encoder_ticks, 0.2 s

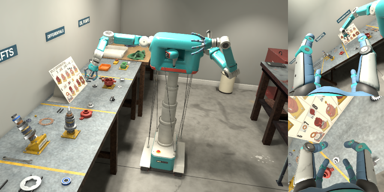R joints 16 94 -30 94 72 -79 -74, 354 -666 199, 0 -37 -93, 7 93 -37, 58, tips 0 -35 123, 35 0 123, 0 36 123, -35 0 123. L joints 55 41 -3 108 -66 71 -103, 416 116 566, 2 -99 -14, -99 -4 12, 126, tips 0 73 123, 73 0 123, 0 -73 123, -73 0 123. Torso joints 556. Base. Camera 2145 37 957, -89 -12 -43, -17 98 6
2228,3117,1710,3120,2864,1155,1206,58,0,-35,123,35,0,123,0,36,123,-35,0,123,2668,2512,2014,3278,1294,2860,872,126,0,73,123,73,0,123,0,-73,123,-73,0,123,556,0,0,2048

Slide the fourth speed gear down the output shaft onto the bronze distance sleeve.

2230,3115,1710,3118,2863,1153,1205,58,0,-35,123,35,0,123,0,35,123,-35,0,123,2669,2512,2013,3276,1294,2860,871,126,0,73,123,73,0,123,0,-73,123,-73,0,123,556,-54,0,2047
